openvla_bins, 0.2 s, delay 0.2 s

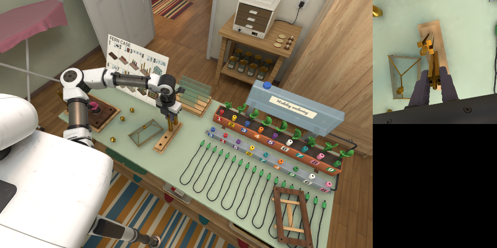R -82 -31 951, -2 56 83, 87 43 -27, 18. Base. Camera 916, 1 -56 -83

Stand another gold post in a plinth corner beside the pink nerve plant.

119 110 102 128 128 128 0 128 128 128
